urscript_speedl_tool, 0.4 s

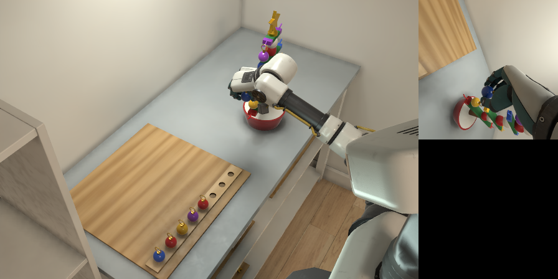R 109 826 1021, 17 87 46, -94 0 34, 28, tips 15 26 124, 21 68 125, 4 69 125, -12 63 122, -27 66 109. Base. Camera 1074, 0 70 71, 100 0 0

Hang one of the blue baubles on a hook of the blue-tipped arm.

speedl(in_tool([-0.118, -0.015, 0.050, -0.04, 0.01, -0.09]), a=5)
rq_move(220)
set_thumb([0.000, 0.005, 0.000])
set_index([0.000, 0.000, 0.000])
set_middle([0.000, -0.003, 0.000])
set_ring([0.000, 0.000, 0.000])
set_little([0.000, 0.000, 0.000])
set_base([0.000, 0.000, 0.000])
